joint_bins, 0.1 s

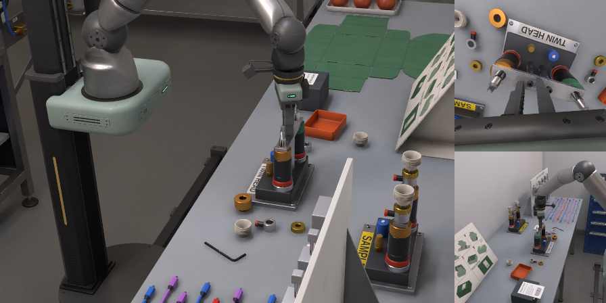R joints -6 38 -32 95 24 54 123, 565 -158 173, 0 0 -100, -38 93 0, 18. Torso joints 529. Base. Camera 940 -1644 999, -29 82 -50, 95 31 -4

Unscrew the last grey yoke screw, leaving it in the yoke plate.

126 130 125 128 132 128 142 41 128 128 128 128
